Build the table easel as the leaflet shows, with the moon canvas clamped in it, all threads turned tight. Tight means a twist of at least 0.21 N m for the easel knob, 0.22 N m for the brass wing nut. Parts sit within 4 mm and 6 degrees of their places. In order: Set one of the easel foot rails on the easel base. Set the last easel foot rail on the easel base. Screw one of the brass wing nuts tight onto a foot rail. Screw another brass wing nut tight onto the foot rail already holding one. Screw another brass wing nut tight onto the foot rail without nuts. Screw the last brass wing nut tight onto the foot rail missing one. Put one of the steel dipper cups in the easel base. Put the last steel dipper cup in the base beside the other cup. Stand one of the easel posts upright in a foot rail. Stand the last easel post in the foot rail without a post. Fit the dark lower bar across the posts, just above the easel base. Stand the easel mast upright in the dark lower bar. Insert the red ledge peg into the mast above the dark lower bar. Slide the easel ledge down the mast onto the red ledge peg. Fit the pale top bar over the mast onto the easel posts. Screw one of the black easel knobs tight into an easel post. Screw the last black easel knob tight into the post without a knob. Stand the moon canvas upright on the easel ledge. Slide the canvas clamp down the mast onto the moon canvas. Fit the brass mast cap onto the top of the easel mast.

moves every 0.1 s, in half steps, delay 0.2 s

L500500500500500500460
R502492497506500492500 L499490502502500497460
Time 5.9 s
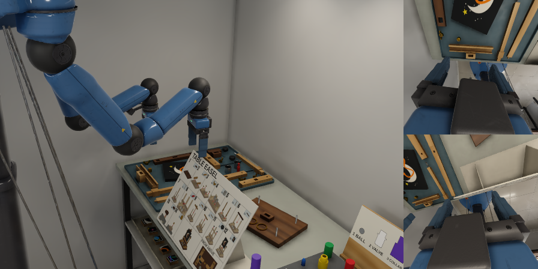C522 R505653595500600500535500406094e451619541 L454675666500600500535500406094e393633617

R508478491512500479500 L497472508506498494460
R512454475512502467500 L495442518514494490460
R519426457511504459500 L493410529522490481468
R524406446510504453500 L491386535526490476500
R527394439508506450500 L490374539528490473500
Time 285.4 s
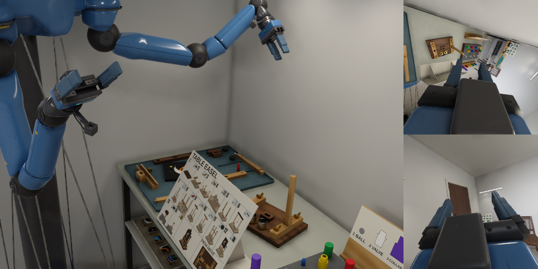C522 R452547463563441449437500423094e380648522 L584578652540571443540430441040e500582661

R498538499e501540498 L500538500e500540500
R498540499e500540500 L500540500e500542500
R500540500e501540498 L500540500e500540500
R500540500e500540500 L498540499e500542500
R500538500e501540498 L498538499e500540500
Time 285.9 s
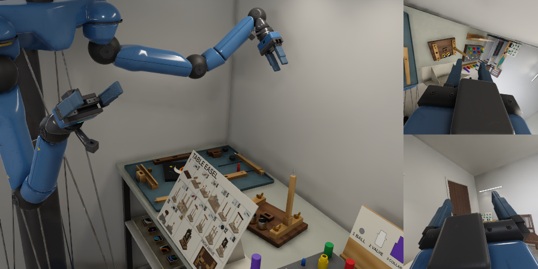C522 R452558463563441449437500423094e380659522 L584589652540571443540430441040e500593662

R498540499e500540500 L500540500e500540500
R498540499e500540500 L500540500e500540500
R500540500e500540500 L500540500e500540500
R500540500e500540500 L500540500e500540500
R500538500e501540498 L499538502e500540500
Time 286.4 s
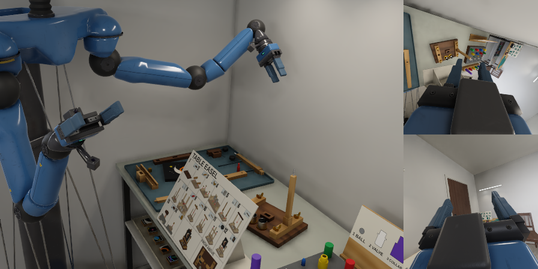C522 R452570463563441449437500423094e380671522 L584600652540571442540430441040e500605662

R500540500e500540500 L497538501e500540500
R500540500e500540500 L498538499e500540500
R500540500e500540500 L500540500e500540500
R498536499e503540499 L500536500e500538500
R498534499e503538497 L500534500e500536500
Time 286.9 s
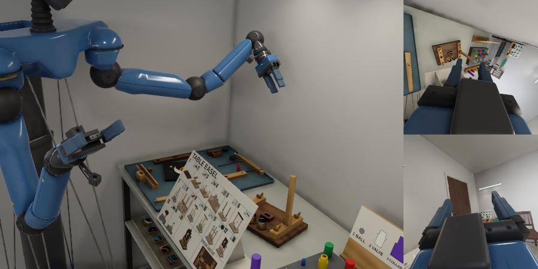C522 R452581463563441449437500423094e380682522 L584611652540571443540430441040e500616662

R499532502e506538496 L500532500e502534501
R499524502e510534493 L500524500e502528501
R500514500e507520494 L498514499
hold
hold
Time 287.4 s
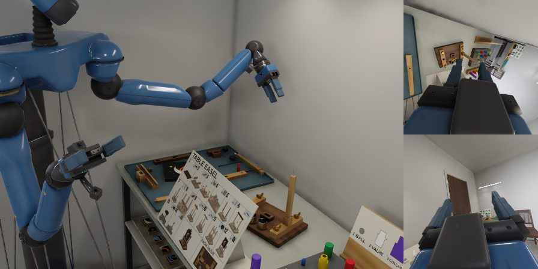C522 R452590464563441449437500423094e382692521 L584621652540571442540430441040e500626662

hold
hold
hold
L500502500
R498506499e500506500 L500506500e500506500
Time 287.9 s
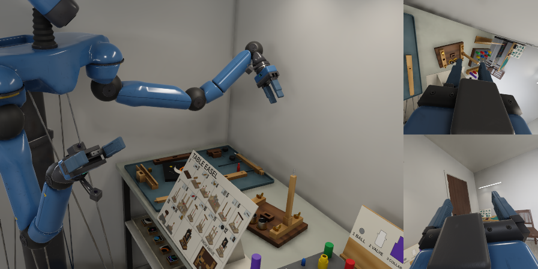C522 R452591463563441449437500423094e382693520 L584621652540571442540430441040e500626662

R498514499e500516500 L500514500e500514500
R500524500e500524500 L500524500e500524500
R500532500e500534500 L500532500e500532500
R500540500e499540502 L500540500e500540500
R500548500e493544506 L500548500e498546499
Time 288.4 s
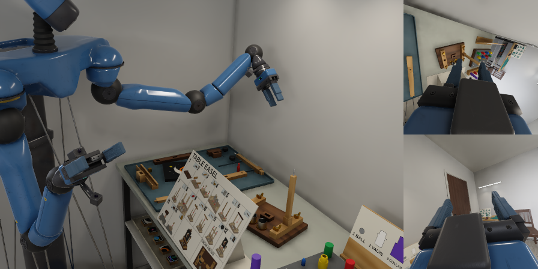C522 R452595463563441449437500423094e382696521 L584625652540571443540430441040e500629662

R500550500e492544508 L500550500e498548499
R499546502e496542505 L499546502e498546499
R500542500e499542502 L497540501e500542500
R500540500e500540500 L498540499e500540500
R498536499e501538498 L500538500e500538500
